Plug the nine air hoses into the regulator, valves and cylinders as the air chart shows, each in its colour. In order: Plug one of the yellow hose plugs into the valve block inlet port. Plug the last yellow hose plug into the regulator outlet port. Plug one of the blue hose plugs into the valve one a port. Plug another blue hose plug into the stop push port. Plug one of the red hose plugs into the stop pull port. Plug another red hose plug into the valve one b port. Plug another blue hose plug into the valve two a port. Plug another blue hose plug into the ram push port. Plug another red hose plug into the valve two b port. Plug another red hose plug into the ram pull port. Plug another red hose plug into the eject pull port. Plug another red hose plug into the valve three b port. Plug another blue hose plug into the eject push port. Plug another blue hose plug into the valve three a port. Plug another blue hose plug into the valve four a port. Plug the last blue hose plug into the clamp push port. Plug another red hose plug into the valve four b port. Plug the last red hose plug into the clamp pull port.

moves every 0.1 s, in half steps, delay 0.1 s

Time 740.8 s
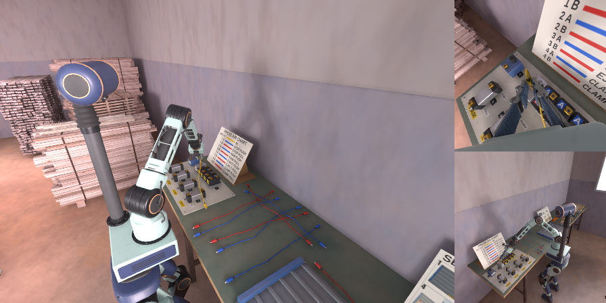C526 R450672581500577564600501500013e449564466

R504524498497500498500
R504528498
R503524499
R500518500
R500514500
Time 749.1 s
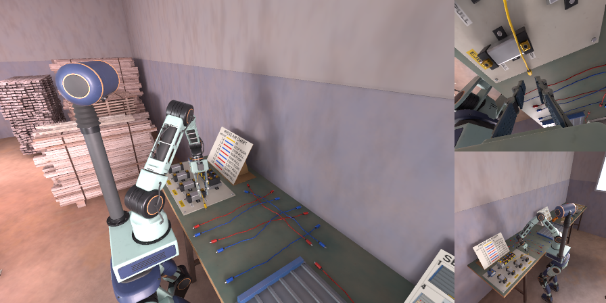C526 R465683493514591460593501536028e453558458

R510552478506506502500
R509550479506506502500
R506542483503504502500
R505532489502502501500
R502518494
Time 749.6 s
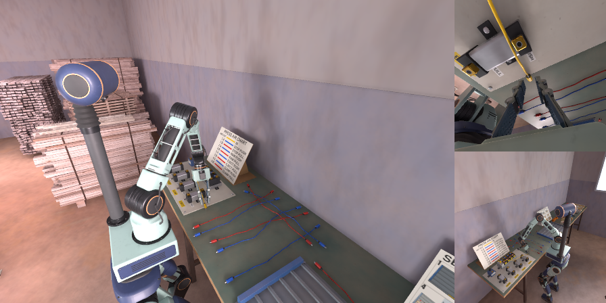C526 R467695488511592463595501532028e457562460

R498508499
R500504500
R500504500
hold
hold
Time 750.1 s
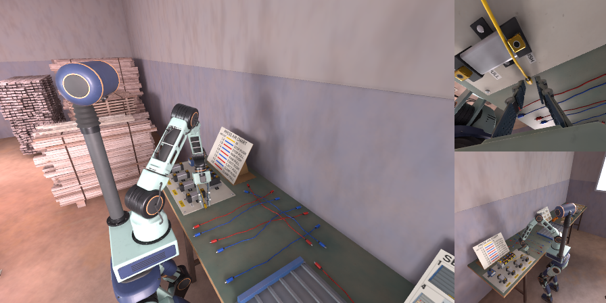C526 R467698487511592463595501531028e457562461

R500500500500500500472
hold
hold
hold
hold
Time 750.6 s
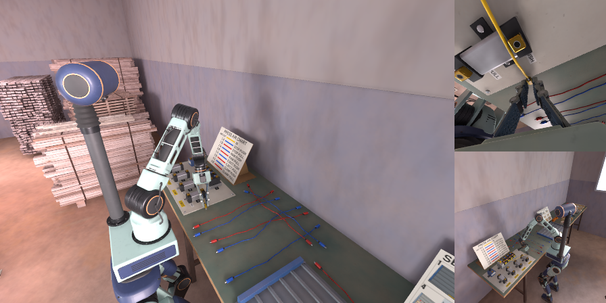C526 R467698487511592463595501531013e457562461

hold
hold
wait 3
R498474503504502500500
R494448513508506503500
R481436533512514503500
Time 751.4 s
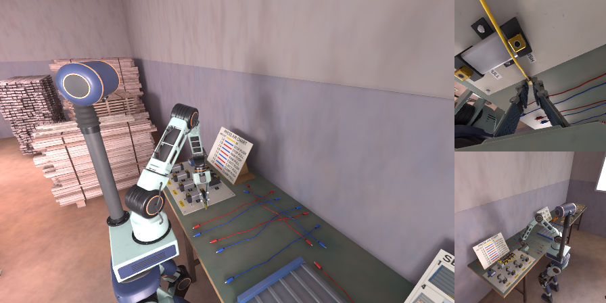C526 R467694488511593465595500530013e456559457

R466436557517524504500
R454440575518528505500
R452444583521528504500
R451452587522528502500
R450460589521526501500
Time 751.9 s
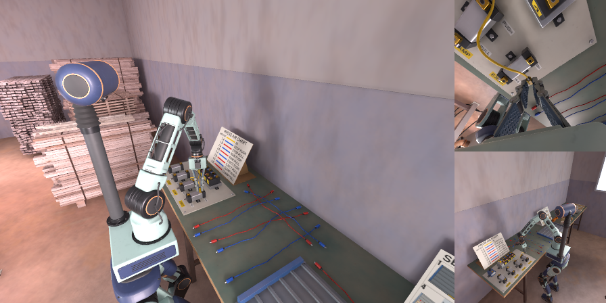C526 R456678506502598480600500508013e450553452

R450468594521522501500
R452476597523518501500
R451484599524516499500
R452490597525514497500
R454498601527510496500
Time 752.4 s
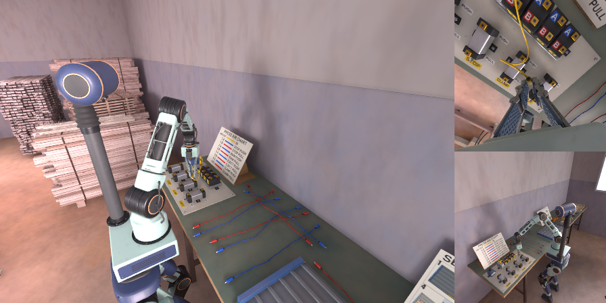C526 R443671531500600500599500490013e444555458

R457502601527508496500
R457506601527506496500
R459506602527506496500
R465506603527508496500
R469504604528510494500
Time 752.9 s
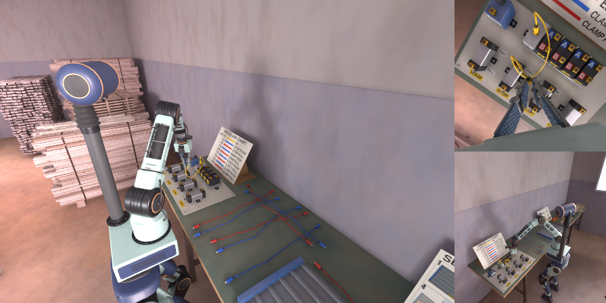C526 R431672559505597522598499482013e436562468

R474502607528510494500
R478498609526512493500
R486494610527516491500
R495494608527520491500
R501500605528520490500
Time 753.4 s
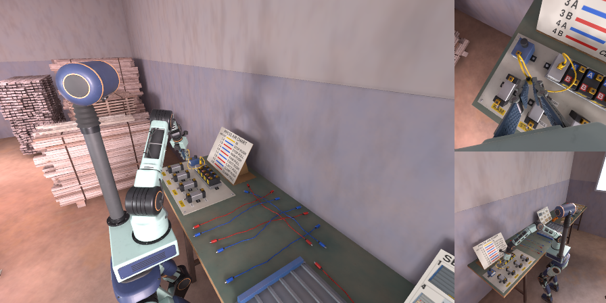C526 R425671588514589542595499469013e423575480

R510510599528520487500
R512516574525516487500
R510516547520510491500
R509512523513504494500
R506508509505502496500
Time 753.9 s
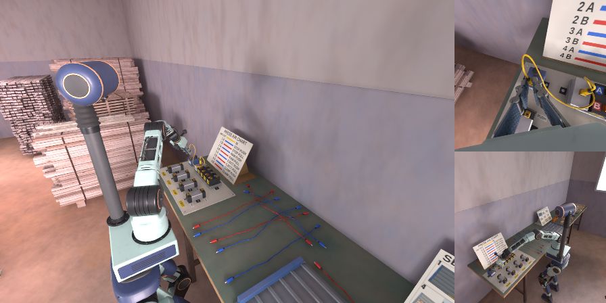C526 R426674608528578556590499456013e413589487

hold
hold
hold
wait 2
R500510500
R500522500502500501500
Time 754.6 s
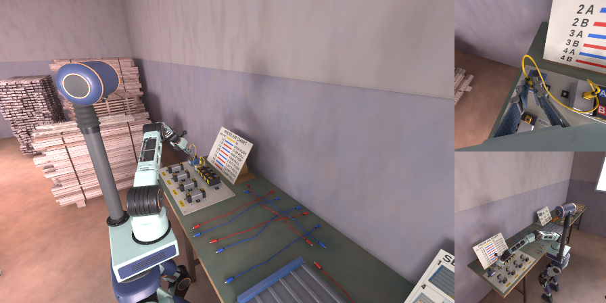C526 R427675608530577557589499455013e412590487

R500524500
R500522500e508508505
R501516498e508508505
R503514499e502508504
R498514499e499506502
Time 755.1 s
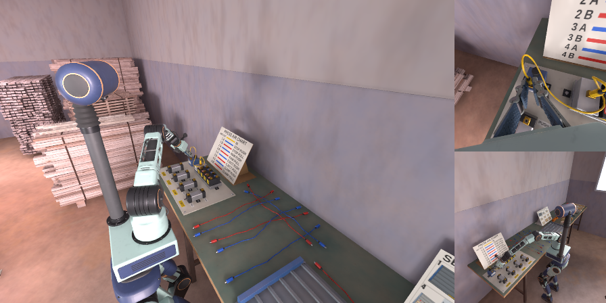C526 R427681608529577557589499455013e413592488

R499516497e498506503
R499518497e498506503
R499518497496500502500e501506503
hold
hold
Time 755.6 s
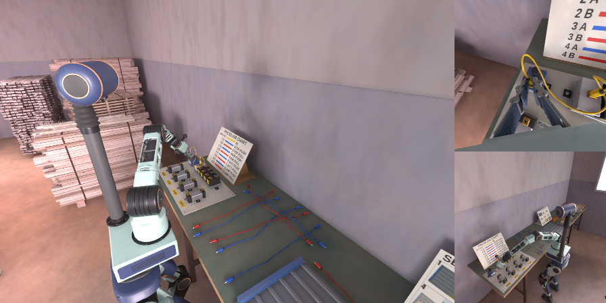C526 R427681608529576558590500455013e412592488

hold
hold
R502520497
R502526497
R502530497
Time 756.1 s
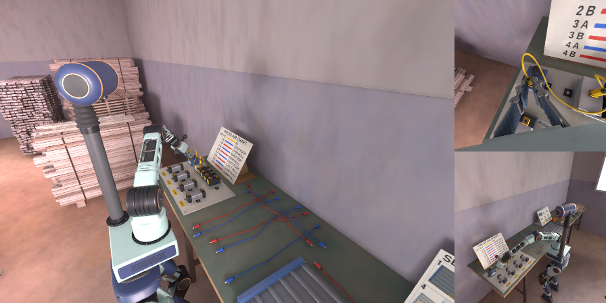C526 R427682608529576558590500456013e412592488

R502534497
R502538494
R502540494
R502540494
hold
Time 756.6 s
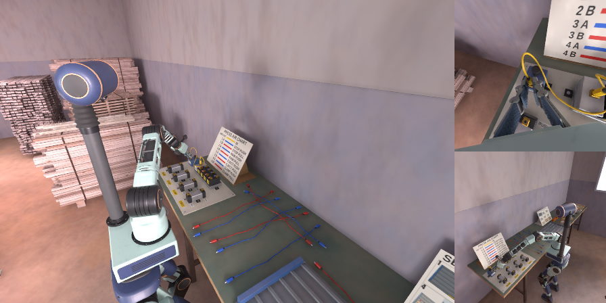C526 R427682608529575560590500456013e411592488

hold
R500530496498500499500
R499522494503500495500
R497524493507502493500
R498522492509502494500
R498524492
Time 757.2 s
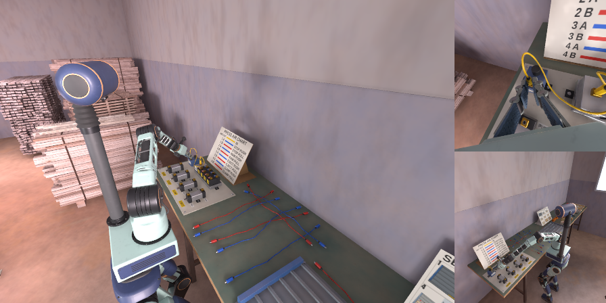C526 R427684607533568566589500455013e402592486

R500526493497500501500
R500528493
hold
hold
R500516496
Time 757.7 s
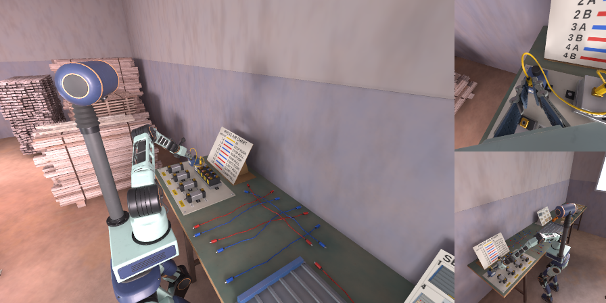C526 R427684607533567567590500456013e400592485

R501506498
R503498499
R503494499
R502492501
hold
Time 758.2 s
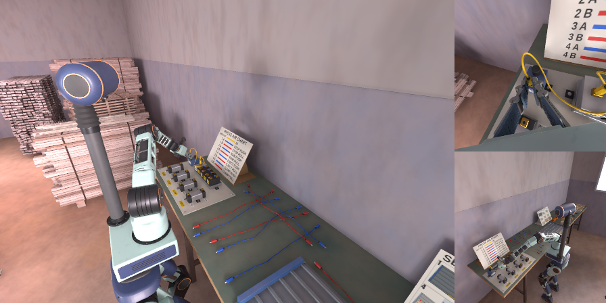C526 R427684607532569565590499456013e403591486

hold
R501496498501500498510
R501500498500500500508
hold
R498502499
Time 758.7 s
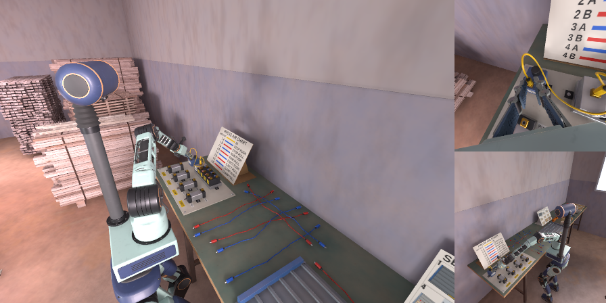C526 R427683607532569564589500455021e404591486

R490488486
R485466471500496500500
R491438470492488505500
R499420476482478505500
R507420471478474508500
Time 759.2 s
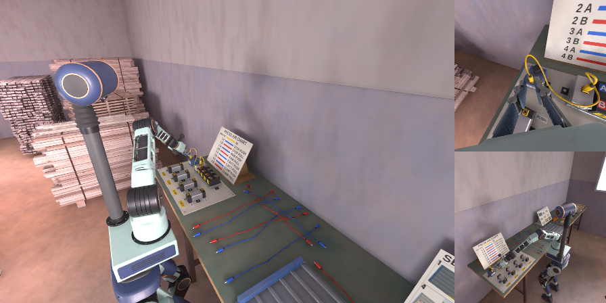C526 R425671602525573563593499463021e411578481

R504432457476472508510
R503446443474470507500
R507462431474470507500
R506478421475470505500
R505490411473470504500
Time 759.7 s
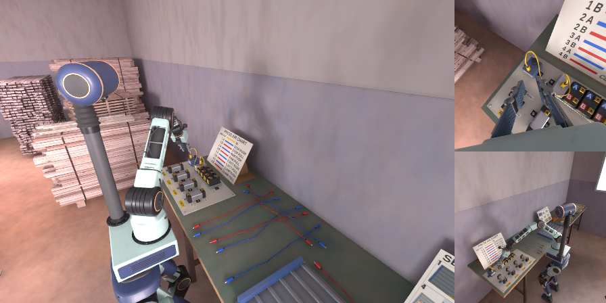C526 R426659586506587550599499489031e433564471

R509504401472472503500
R515512398471472501500
R522516403472472499500
R532520406471470498500
R542522413472470496500
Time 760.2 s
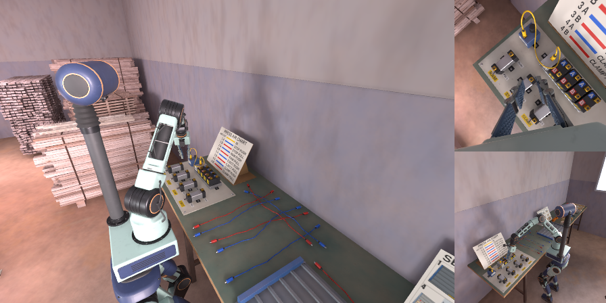C526 R431661560497596528599499516031e445558461

R550522423474470495500
R556522427474470495500e543508489
R566522431475472494500e539512494
R573524438475472491500e533512497
R576524442478470490500
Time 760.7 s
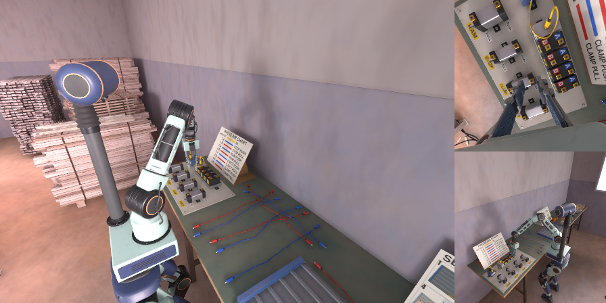C526 R447667540498600505591500542031e455559458

R581526445479470489500
R586526448480470487500
R590524453481470485500
R593524455481470485500
R596524457482470484500
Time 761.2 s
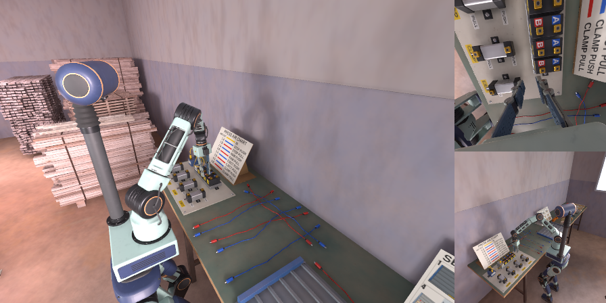C526 R470673527510599488575500566031e461562458

R597524460485470483500
R598524458485470483500
R599524461486470481500
R598522463487470480500
R598520463489470481500
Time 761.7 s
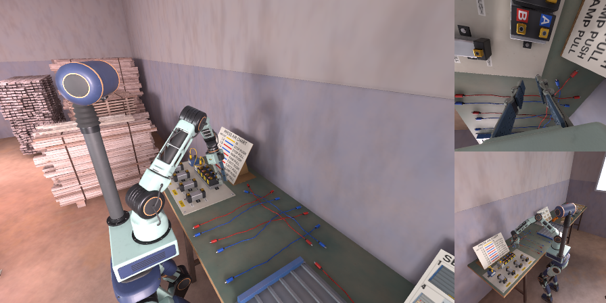C526 R497680516530593480554500584031e466565458

R599520464490470479500
R599520464491470477500
R600518467491470477500e514506493
R602516468493470477500e515506491
R602514470493472477500e512504493
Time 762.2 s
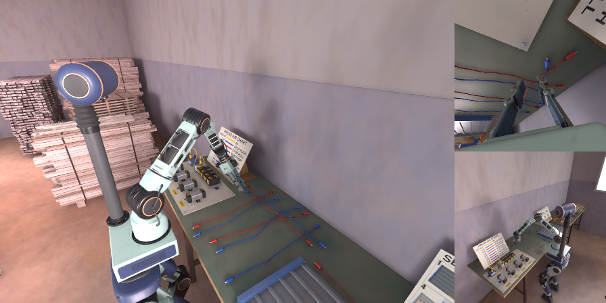C526 R525685507553584484528501596031e470567456

R600508474496472476500e510504495
R602508475497470475500
R601508477499470476500
R591508485500468478500
R581508488500468481500
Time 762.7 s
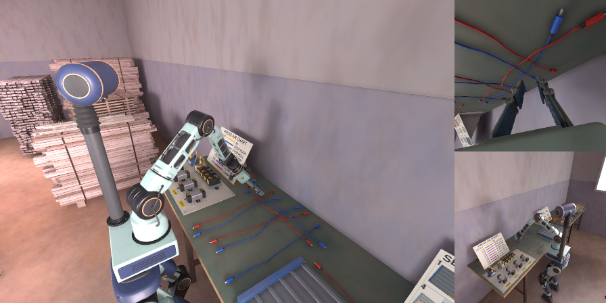C526 R552687500571570499501501600031e474569455

R561506494503470485500
R540506500504472491500
R521504501503482495500
R508502503501492498500
hold
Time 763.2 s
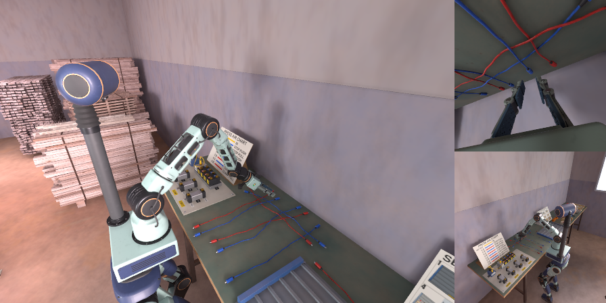C526 R562689500575564514481501598031e478571452

hold
hold
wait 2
R512516503500492500497
R526530505500486500500
R535538501500482500500
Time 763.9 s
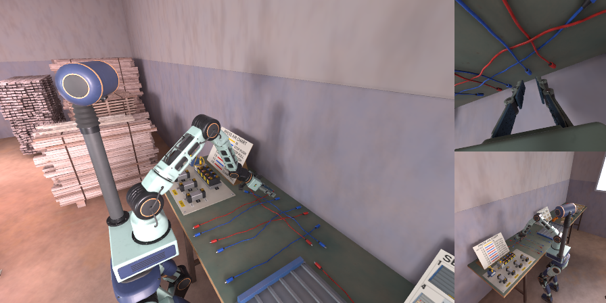C526 R564692500574564518476501597028e481573451

R534536503500480500500
R527532503500484500500
R521524504
R509516504
R503510502
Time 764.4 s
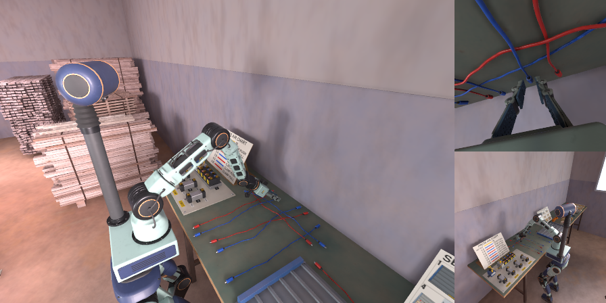C526 R571700501572564526466501594028e489580449

R500508500
R500508500
R500506500500498500500
hold
hold
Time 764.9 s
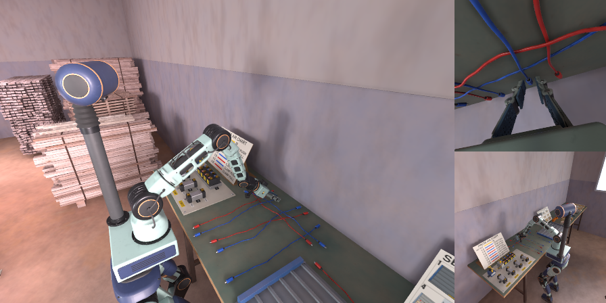C526 R571700502572564527465501594028e490581448

R501506498500500500490
R501506498500500500490
R501506498499500502490
R499506497499502502478
R499506497
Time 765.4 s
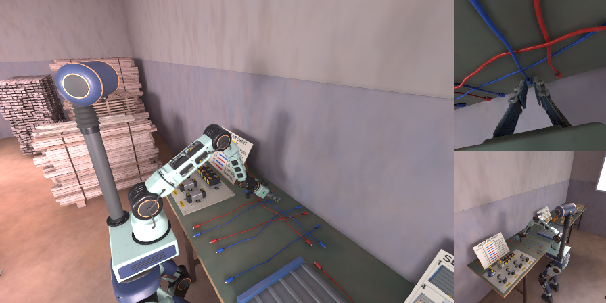C526 R571701501572564527465500594013e490581448

hold
hold
hold
hold
hold
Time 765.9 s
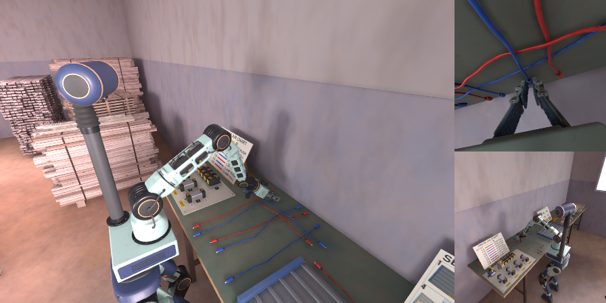C526 R571701501572564526465500594013e490581448

hold
hold
R497484501500504500500
R494464498500512500500
R482456498498524499500
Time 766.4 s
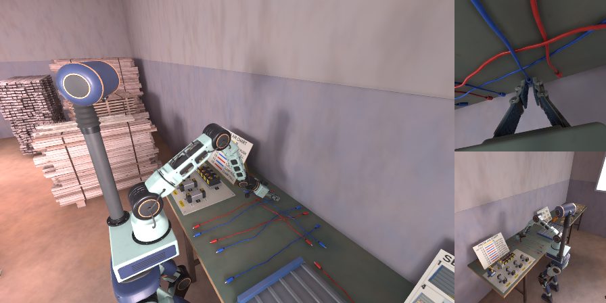C526 R570697501573564524469500595013e487579449

R464466496499534502500
R446480496498538506500
R433486493498536511500
R425492495497536515500
R423496498498534518500
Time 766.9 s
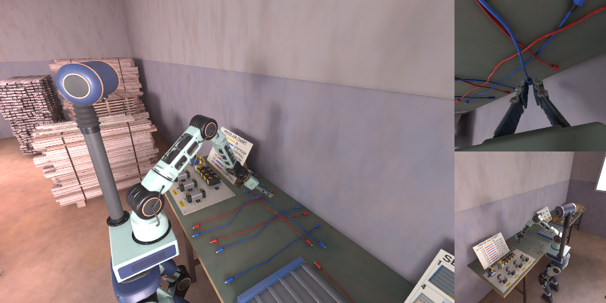C526 R556691500573569500500500600013e474572458

R424492508499532521500e491488499
R429484514502532523500e501492491
R435480523504532524500
R440476530505530525500
R445472538507528526500
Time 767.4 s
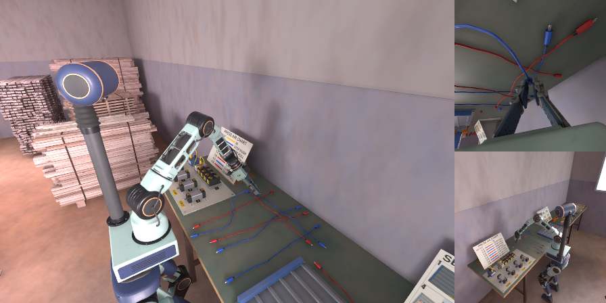C526 R537687504555582483528501596013e473570457

R448468540509526527500
R451466547510526525500
R454464549511526524500
R457462553513526525500
R458458554514526526500
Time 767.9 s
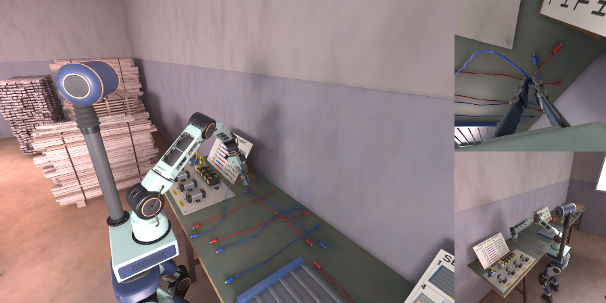C526 R524677517530593481550501586013e475572457

R460458555515524524500
R459460557516524522500
R457462556519524522500
R453464558519524522500
R452466557520526520500
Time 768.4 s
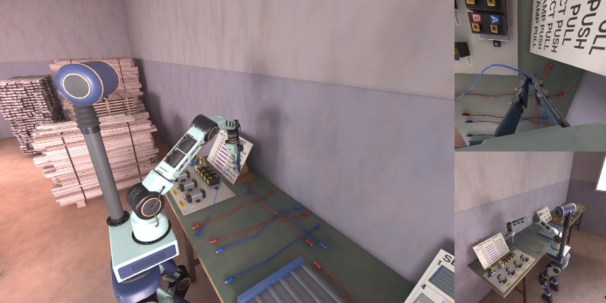C526 R513666532507600493569501572013e476575458

R448468559521526518500
R443468559521526518500
R438472560522524517500
R431478563522524514500
R425482561522526514500
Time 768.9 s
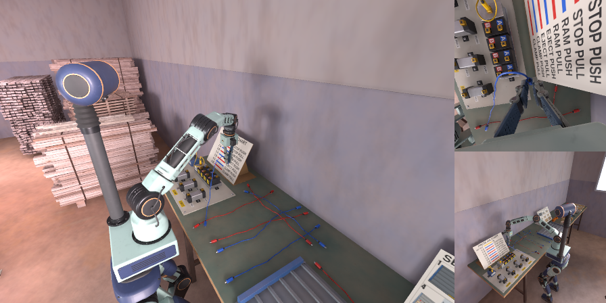C526 R496659548492599512584500554013e474573458

R419490560525526513500
R419500555525526513500
R425508550526526512500
R435518542525526509500e491478485
R442528534526526507500
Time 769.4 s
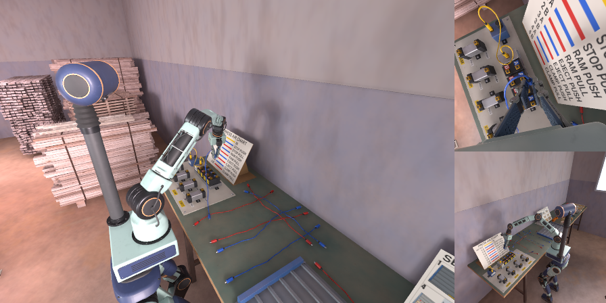C526 R476660563487592537595500531013e470566455

R450534530526526507500
R455540526527526506500
R462542523527526503500
R469540516522522502500
R477532509516516501500
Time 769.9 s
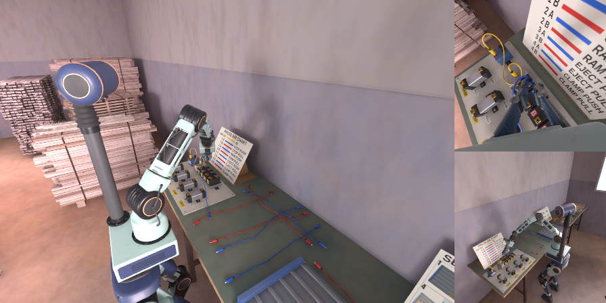C526 R464670570495580559600500508013e464563457

R490520505510510499500
R496508502506506499500
hold
R500502500500500500500
hold
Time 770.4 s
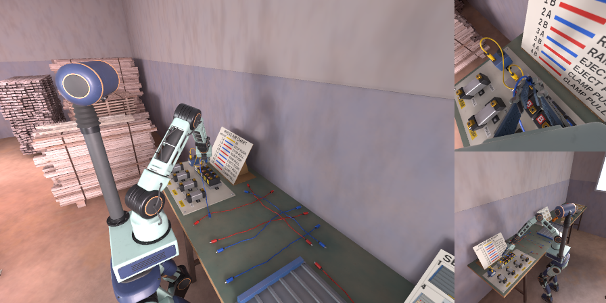C526 R463673570498577564600500503013e460562459

hold
hold
hold
hold
R500510500
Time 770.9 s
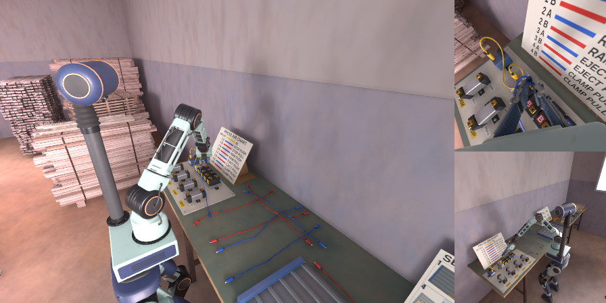C526 R463673570498577564600500503013e460562459

R500518500
R500522500
R500518500
R500516500
R500512500
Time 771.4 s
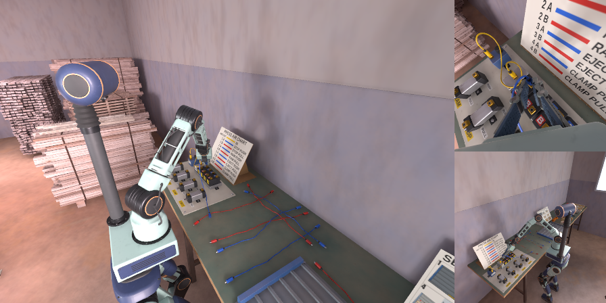C526 R463678570498577564600500503013e461565461

R499512497
R499514497
hold
hold
hold
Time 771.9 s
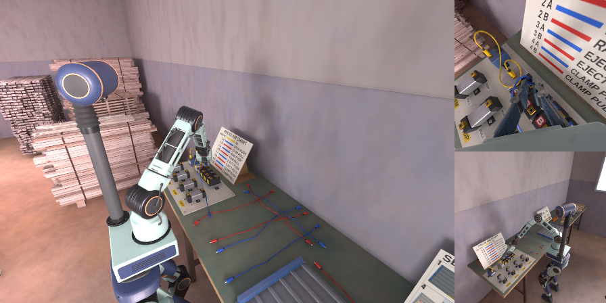C526 R463679570498576564600500503013e461565461

R499514497
R499520497
R499524497
R499526497
R499530497
R499530494
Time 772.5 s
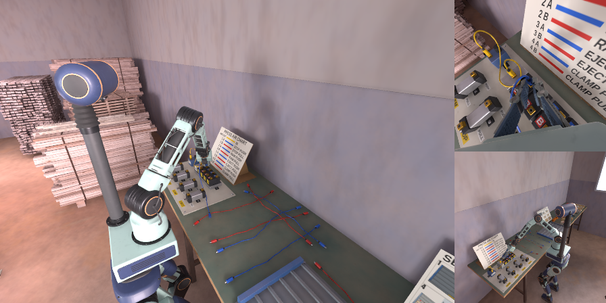C526 R463680570498575566600499503013e461566462

R499530497
R499522494
hold
hold
R499512497
R499502497
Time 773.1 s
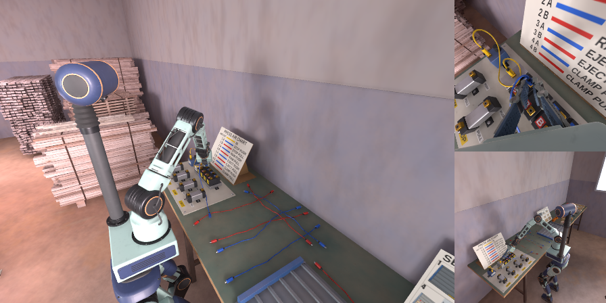C526 R463681570498575566600499503013e462566462

R499498497494500501500
R500494500
R500492500
hold
hold
